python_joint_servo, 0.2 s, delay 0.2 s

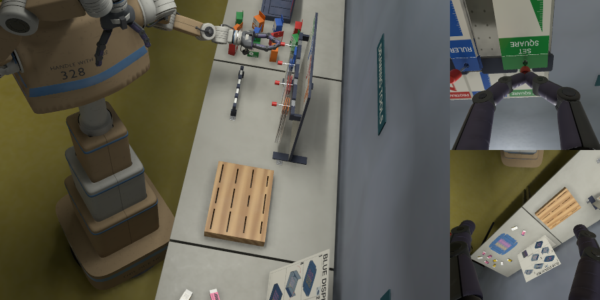R joints 155 -19 -124 49 62 108 -153, 250 46 702, 9 0 -100, 0 100 0, 126, tips 0 -74 146, 0 74 147. L joints -39 15 54 71 5 32 -48, 87 776 262, 67 74 2, -74 67 0, 0, tips 0 6 146, 0 -6 145. Torso joints 742. Base. Camera 1230 -345 1729, -45 36 -82, 54 84 7
right.servo_j([2.701, -0.324, -2.166, 0.859, 1.078, 1.880, -2.668])
right.gripper.move(0.126)
right.move_thumb(0.000, -0.074, 0.146)
right.move_index(0.000, 0.074, 0.147)
left.servo_j([-0.682, 0.260, 0.942, 1.239, 0.092, 0.566, -0.846])
left.gripper.move(0.000)
left.move_thumb(0.000, 0.006, 0.146)
left.move_index(0.000, -0.006, 0.145)
torso.move(0.742)
base.move(0.000, 0.000, 0.000)

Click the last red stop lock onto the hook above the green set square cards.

right.servo_j([2.691, -0.334, -2.162, 0.841, 1.064, 1.889, -2.680])
left.servo_j([-0.652, 0.304, 0.936, 1.197, 0.088, 0.554, -0.846])
left.move_thumb(0.000, -0.003, 0.142)
left.move_index(0.000, 0.007, 0.141)
